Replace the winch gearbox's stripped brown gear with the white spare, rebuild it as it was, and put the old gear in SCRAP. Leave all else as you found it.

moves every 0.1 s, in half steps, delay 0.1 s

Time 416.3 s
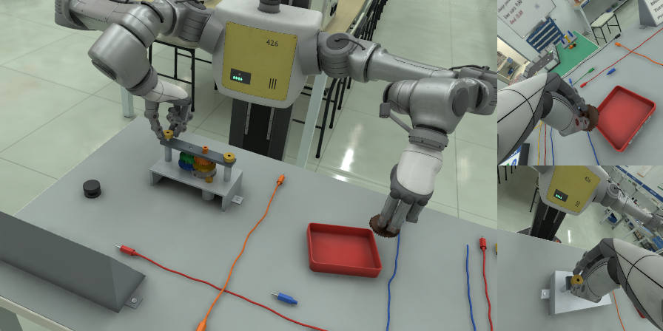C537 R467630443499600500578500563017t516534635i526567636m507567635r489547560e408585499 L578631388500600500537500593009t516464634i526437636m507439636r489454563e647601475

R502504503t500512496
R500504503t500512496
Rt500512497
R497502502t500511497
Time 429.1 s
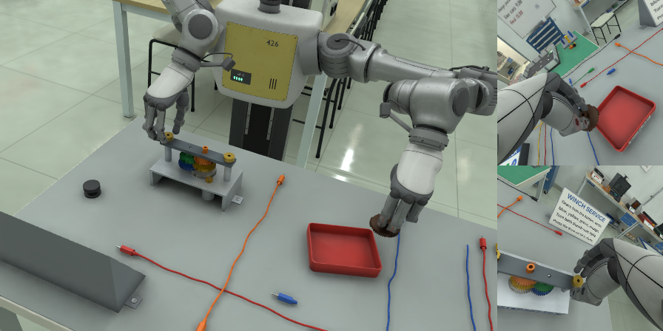C537 R468631443499600501447500415029t515528634i526573635m507573635r489544571e433534522 L578631388500600500537500593009t516464634i526437636m507439636r489454563e647601475

R497500502500388497500
R497498502500392497500e407554531
R496498501500404497500
R493498501500416497500e462532507
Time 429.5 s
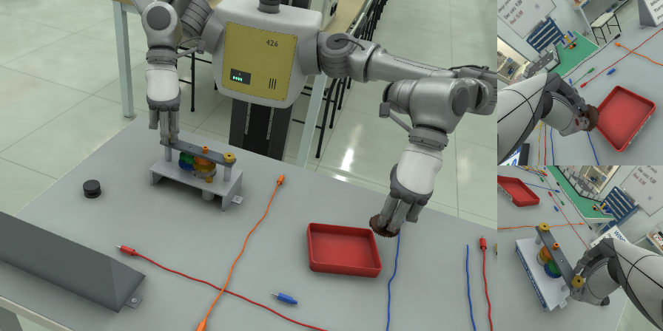C537 R468631444498600500523501403028t515528634i526572635m507572635r489544571e409544530 L578631388500600500537500593009t516464634i526437636m507439636r489454563e647601475

R496498498500424497500e451558490
R498498497499422498500e432598472
R496500501500418500500e432624457
R495500504502410499500e454624445
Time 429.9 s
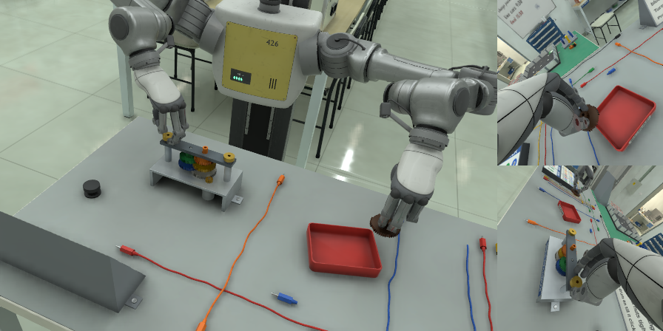C537 R467631443499600499572500431028t515528634i526572635m507572635r489544571e399556529 L578631388500600500537500593009t516464634i526437636m507439636r489454563e647601475

R498500504503398498500
R500500503503390498500
R501500502503386500500e542566408
R501502502503386500500
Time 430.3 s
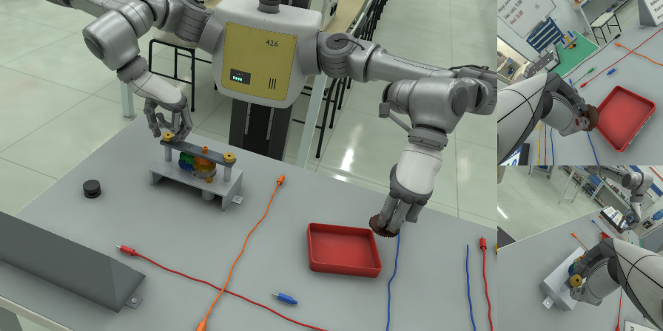C537 R467631443500600499599500486028t515528634i526572635m507572635r489544571e394578517 L578631388500600500537500593009t516464634i526437636m507439636r489454563e647601475

R501500502503386500500e576538406
R500502503504410502500
R500500503502454503500
R498500504
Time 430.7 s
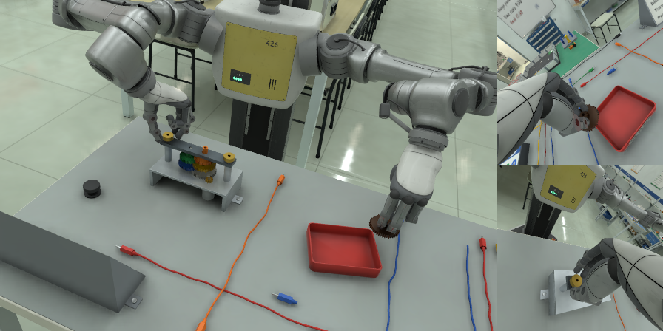C537 R467632443501600499581500558028t515528634i526572635m507572635r489544571e406585501 L578631388500600500537500593009t516464634i526437636m507439636r489454563e647602475

hold
hold
hold
hold
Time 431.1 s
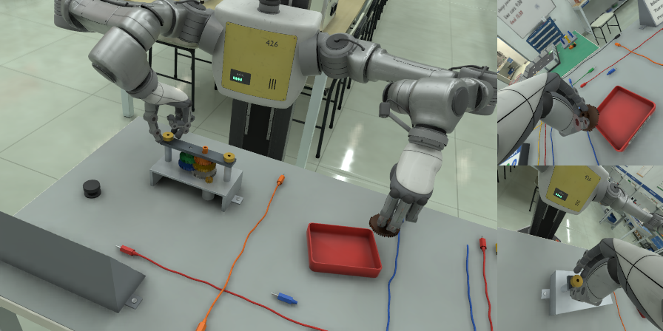C537 R467632443500600500578500562028t515528634i526572635m507572635r489544571e407586499 L578631388500600500537500593009t516464634i526437636m507439636r489454563e647601475

R497500502
hold
hold
hold
Rt500502500i500499500m500498500
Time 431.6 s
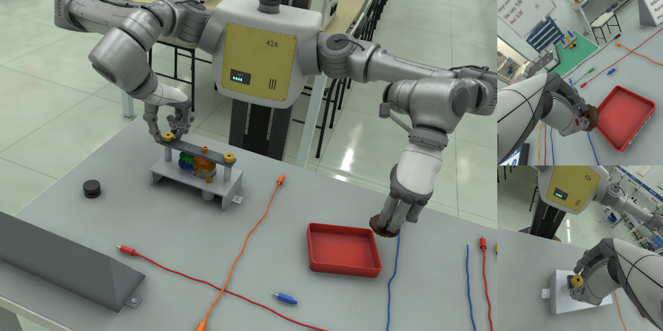C537 R467632443500600500578500562028t515528634i526572635m507572635r489544571e407586499 L578631388500600500537500593009t516464634i526437636m507439636r489454563e647602475

Rt501505500i500495500m500495500
Rt501505500
Rt501505500i500495500m500495500
Rt500500499i500495500m500499500
Rt500504499i500498499m500498499
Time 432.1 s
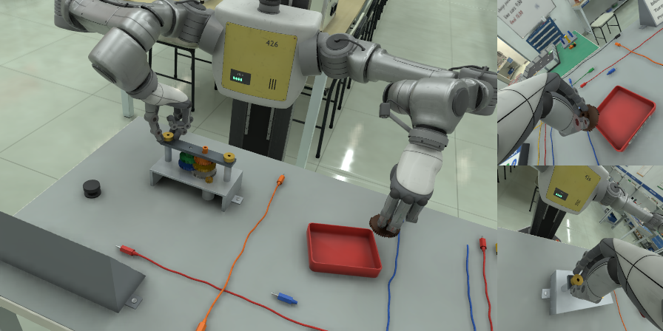C537 R467632443500600500578500562019t515532635i526567636m507568636r489544571e407586499 L578631388500600500537500593009t516464634i526437636m507439636r489454563e647602475

Rt501511497i499496498m500495498r500500497
Rt502518495i498493497m500493497
R500498503500506500500t502517495m499493497r500500497
R500498503500542500500t501517495i499492498m499492497r500500497
R500498503499582498500t501516495r500500497e447480555
